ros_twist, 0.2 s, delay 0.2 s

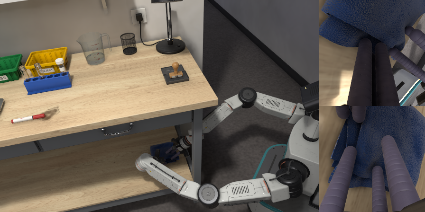R 750 218 281, 58 34 -74, 64 37 67, 42. L 757 286 268, -2 -68 -73, 18 -72 67, 8. Camera 97 1112 1605, 48 -61 -64, -83 -56 -9

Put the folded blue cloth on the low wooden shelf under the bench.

right_twist: {linear: {x: 0.003, y: -0.004, z: 0.061}, angular: {x: -0.02, y: 0.01, z: 0.03}}
right_gripper: {position: 0.045}
left_twist: {linear: {x: 0.000, y: 0.000, z: 0.000}, angular: {x: 0.00, y: 0.00, z: 0.00}}
left_gripper: {position: 0.000}
